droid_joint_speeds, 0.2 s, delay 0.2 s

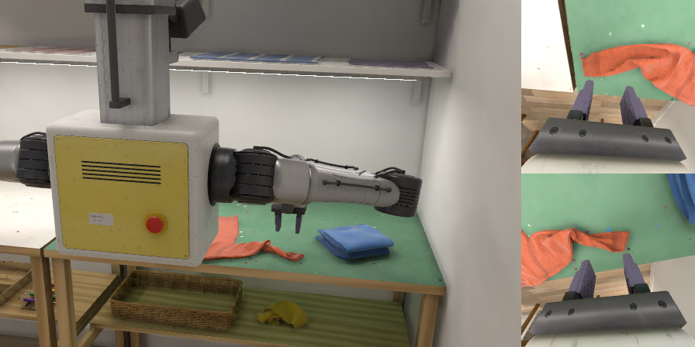R joints 66 62 -77 125 77 -89 65, 410 -282 877, 0 0 -100, -6 -100 0, 46. L joints 67 72 -78 122 79 -85 46, 408 353 879, 0 0 -100, -7 -100 0, 45. Torso joints 357. Base. Camera -984 -388 1456, 95 13 -29, 14 -99 3

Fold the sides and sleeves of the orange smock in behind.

[-0.16, 0.11, -0.01, -0.13, -0.10, 0.18, 0.24, 0.51, -0.15, 0.08, -0.04, -0.16, -0.08, 0.20, 0.14, 0.52, 0.001, 0.000, 0.000, 0.00]
